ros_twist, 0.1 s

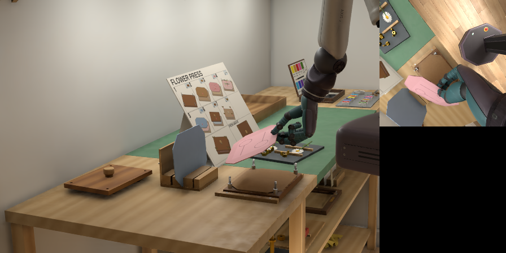R 451 -53 148, 78 42 -46, -34 -33 -88, 0, tips 15 40 124, 24 52 126, 6 53 125, -10 42 56, -22 42 51. Base. Camera -477 1111 505, 72 -66 -22, -68 -73 -4

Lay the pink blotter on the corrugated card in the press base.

twist: {linear: {x: -0.032, y: -0.021, z: -0.064}, angular: {x: 0.21, y: 0.10, z: -0.39}}
gripper: {position: 0.000}
thumb: {thumb_x: 0.000, thumb_y: 0.000, thumb_z: 0.000}
index: {index_x: 0.000, index_y: 0.000, index_z: 0.000}
middle: {middle_x: 0.000, middle_y: 0.000, middle_z: 0.000}
ring: {ring_x: 0.000, ring_y: 0.000, ring_z: 0.000}
little: {little_x: 0.000, little_y: 0.000, little_z: 0.000}
cmd_vel: {linear: {x: 0.000, y: 0.000}, angular: {z: 0.00}}
